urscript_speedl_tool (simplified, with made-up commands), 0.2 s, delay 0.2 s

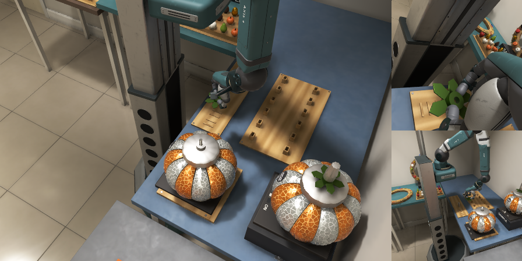R 68 782 716, -9 100 0, -28 -2 96, 9, tips 18 30 106, 18 63 108, 7 45 63. Base. Camera 978, 0 79 61, 100 0 0

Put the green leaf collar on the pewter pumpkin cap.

speedl(in_tool([0.118, -0.196, -0.085, -0.03, 0.02, 0.44]), a=5)
rq_move(255)
set_thumb([0.000, 0.000, 0.000])
set_index([0.000, 0.000, 0.000])
set_middle([0.000, 0.000, 0.000])
set_base([0.000, 0.000, 0.00])
